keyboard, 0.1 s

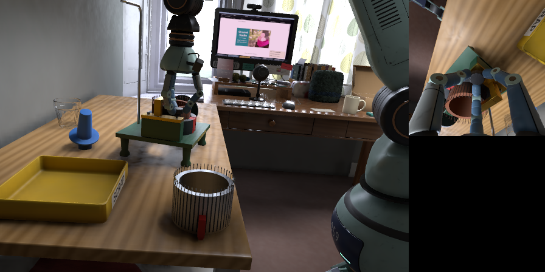R -53 169 760, 0 100 0, -100 0 0, 25, tips 0 -20 146, 18 11 146, -18 9 146. Base. Camera 320, 3 30 95, 100 -8 0

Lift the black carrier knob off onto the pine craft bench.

> x15
